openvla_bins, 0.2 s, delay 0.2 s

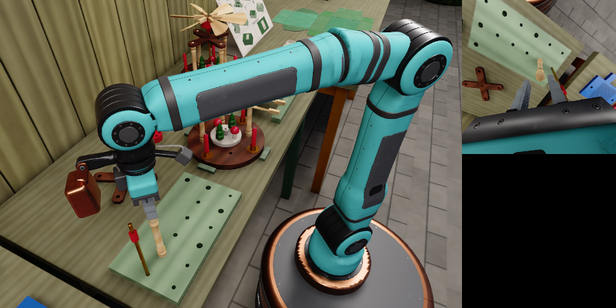R -165 105 669, 0 72 69, 32 65 -69, 35. Camera 742, 0 -73 -68

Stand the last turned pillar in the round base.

128 128 128 128 128 128 81
